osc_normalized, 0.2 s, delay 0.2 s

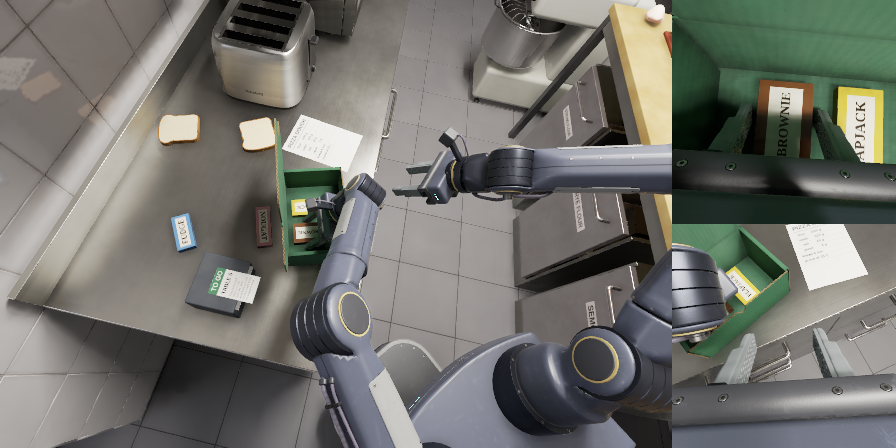R 546 -200 189, 63 24 -74, 36 -93 0, 58. L 626 11 18, 28 47 -84, 86 -51 0, 65. Base. Camera 360 193 783, 29 -30 -91, -60 -80 7

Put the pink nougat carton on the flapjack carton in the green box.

[0.000, 0.000, 0.000, 0.000, 0.000, 0.000, -0.06, -0.042, -0.063, 0.206, 0.000, 0.000, 0.000, -0.18, 0.000, 0.000, 0.000]
